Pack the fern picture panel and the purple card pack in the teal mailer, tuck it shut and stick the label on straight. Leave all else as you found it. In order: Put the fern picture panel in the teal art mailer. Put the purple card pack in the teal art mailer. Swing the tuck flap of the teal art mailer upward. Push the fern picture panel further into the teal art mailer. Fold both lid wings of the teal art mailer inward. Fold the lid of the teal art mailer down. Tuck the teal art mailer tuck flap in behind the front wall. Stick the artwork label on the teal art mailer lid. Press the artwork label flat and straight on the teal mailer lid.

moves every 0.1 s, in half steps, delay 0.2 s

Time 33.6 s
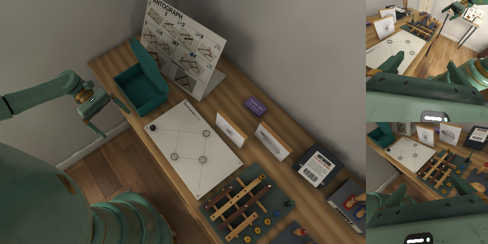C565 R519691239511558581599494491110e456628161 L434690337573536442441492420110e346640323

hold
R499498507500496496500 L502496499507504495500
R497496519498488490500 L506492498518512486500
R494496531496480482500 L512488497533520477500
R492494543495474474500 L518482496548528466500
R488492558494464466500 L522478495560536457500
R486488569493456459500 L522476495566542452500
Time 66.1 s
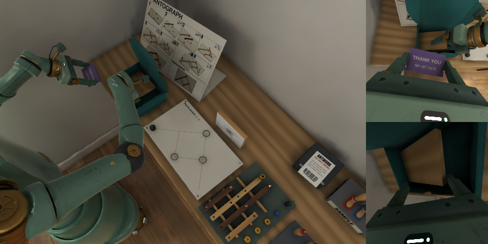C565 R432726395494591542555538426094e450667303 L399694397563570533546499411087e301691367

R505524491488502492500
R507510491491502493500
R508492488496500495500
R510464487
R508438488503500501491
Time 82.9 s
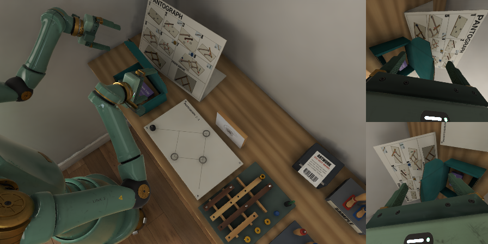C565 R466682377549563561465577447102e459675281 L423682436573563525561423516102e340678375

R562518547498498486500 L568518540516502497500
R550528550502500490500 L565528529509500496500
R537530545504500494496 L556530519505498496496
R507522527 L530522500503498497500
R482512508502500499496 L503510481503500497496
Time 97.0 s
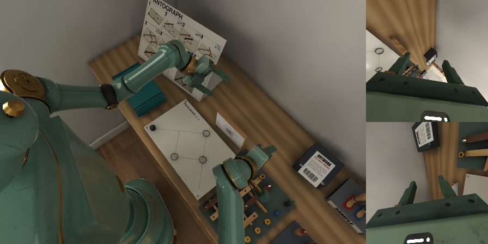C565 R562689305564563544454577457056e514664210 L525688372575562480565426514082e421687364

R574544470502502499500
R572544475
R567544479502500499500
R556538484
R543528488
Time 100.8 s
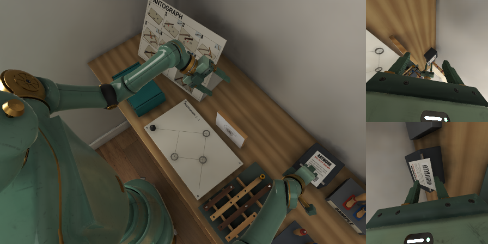C565 R600718301565563544453578458021e515664228 L525688372575562480565425513082e421687364

hold
R497498497
R491476493
R484452489
R478438485
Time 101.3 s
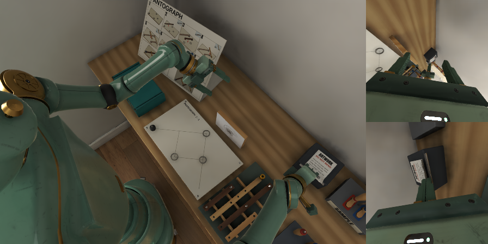C565 R600716301565562544453578459000e515663226 L525689373575562480565426514082e421687364

R463432479
R443430475
R428430475
R419432479500498500500
R414436492500496500500
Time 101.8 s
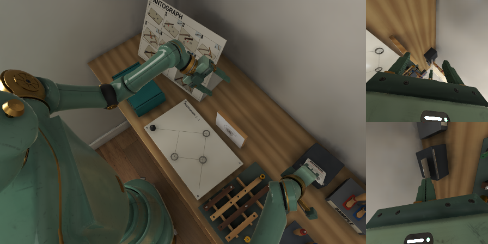C565 R590698296565562544453578459000e516660208 L525688373575562479565426514082e421687364

R408446509498492501500
R405458528499490503500e504490494
R405466543499488503500
R415476546498488501500
R432482538498490501500
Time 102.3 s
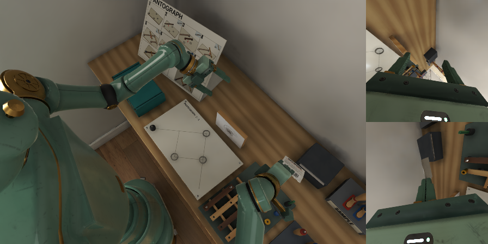C565 R565684298562563547455578456000e515658203 L525688372575562480565426514082e421687364

R455488526
R481494511
R494498502500498500500
hold
hold
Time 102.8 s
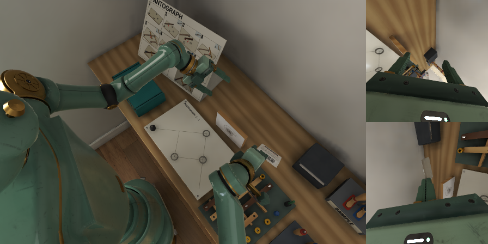C565 R552681305559563550458577452000e516659207 L525688373575562480565425514082e421687364

B499501501
B496506505
B492513511
B488519517
B484525522
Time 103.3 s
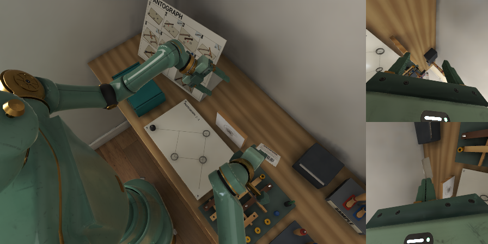C565 R550681308558563551458577452000e514659210 L522688374575563481565426514082e417687366

B480530526
B477534530
B475538533
B473540534
R498498501 B473541535
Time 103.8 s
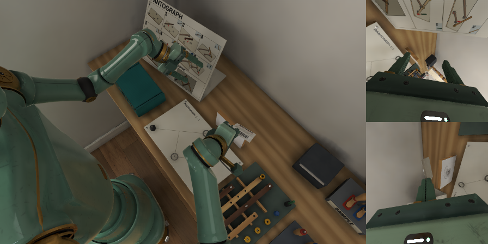C565 R528681330553563557463577448000e501659231 L494688394577563488564426521082e388687376

B473541536
B473540535
B475538533
B477534530
B480530526
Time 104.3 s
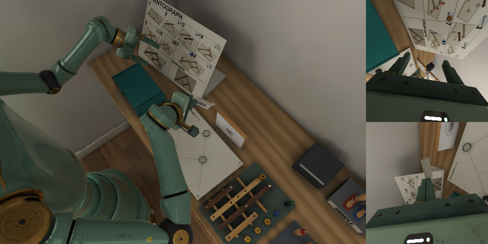C565 R495681358545563563471577443000e482659255 L452688416578562498560425529082e350687384

B484525521
B488519516
B492512511
B496505505
hold
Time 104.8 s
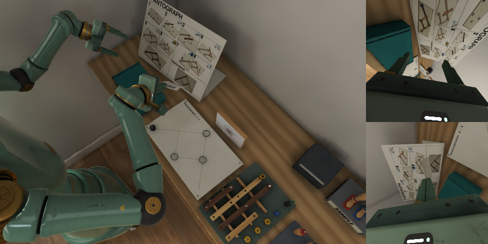C565 R472680373539563567476577441000e469659268 L424688427578562505557425534082e329687386

hold
hold
hold
hold
hold
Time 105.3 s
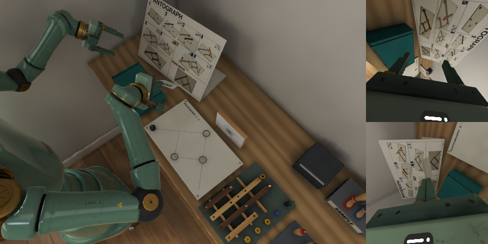C565 R471681373539563567476577441000e469659268 L423688428578562505557426534082e328687386

hold
hold
R480508509504506498500 L495498498500498500500
R459520520505514496500 L489500496
R437532532508522492500 L484500494500496500500
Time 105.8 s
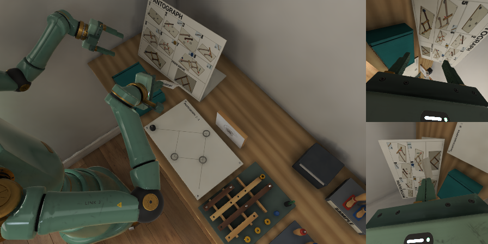C565 R471681373540563567476577441000e468660269 L423688427578562505557426534082e328687386

R421538539509526492500 L482500493500496500500
R411540541511528491500 L479500492500496500500
R407542543513530490500 L479498492499494498500
R405544543513532490500 L478500490499494498500
R405544541513530490500 L478500490500494500500
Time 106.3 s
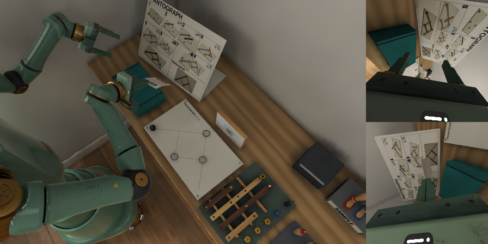C565 R451691383558554561469583454000e449677289 L419688426578562509556425536082e323690384

R406544541513530490500e384528570 L481500491500494500500
R413540536511528491500 L483500492500496500500
R430530528508522492500 L487500495
R452520519507514495500 L489498496500498500500
R474512509
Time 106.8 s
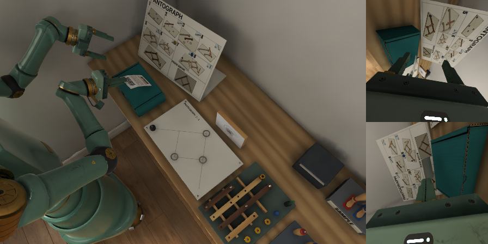C565 R427703394577542547467590473000e419685307 L413689424578562513553425539082e319692381

R492504501502502499500
R500500500
hold
hold
R499500498
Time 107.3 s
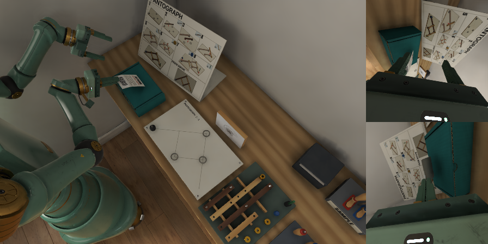C565 R423705396581540544467592477000e414684309 L413689423577562513553425540082e318692381

L501500497
hold
L499498498
L499498498
hold
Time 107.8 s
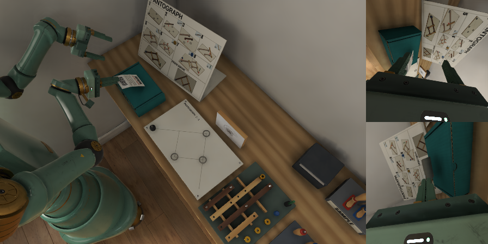C565 R423705396580540544467592477000e414684309 L413689423577562513553425540082e318692381

hold
R503506501501500497500 L513506494505510502491
R504512500503500497500 L526512489513520505476e518494505
R507518501504500494500 L537518486518530507500e526490509
R507522501505500491500 L543522483521536508485e528486514
R505524502506500493500 L545526483523538507500e531484517
R505524502506500493500 L547526482523540507485e535482515
